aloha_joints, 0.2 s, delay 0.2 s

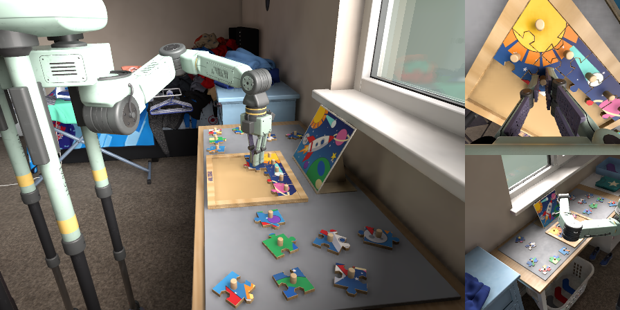R joints -69 106 89 122 76 82 -93, 628 50 43, 0 0 -100, 65 -76 0, 9. Torso joints 552. Base. Camera 472 -826 452, 9 91 -41, 99 -11 -3
[-1.208, 1.853, 1.562, 2.134, 1.327, 1.431, -1.618, 0.08, 0.552, 0.000, 0.000, 0.000]

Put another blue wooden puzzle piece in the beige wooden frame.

[-1.208, 1.853, 1.561, 2.134, 1.327, 1.430, -1.618, 0.20, 0.552, 0.000, 0.000, 0.000]
